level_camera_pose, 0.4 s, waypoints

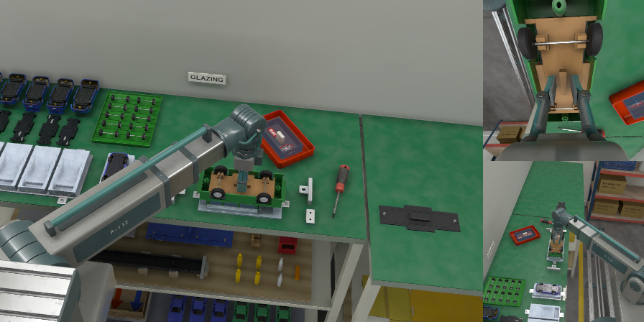R 71 1259 1054, 0 100 0, 9 0 100, 24. Base. Camera 1337, 4 74 67, 100 -5 0
R518815513500600500509500600024 B500500500

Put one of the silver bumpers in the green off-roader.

R518812513500600500509500600031
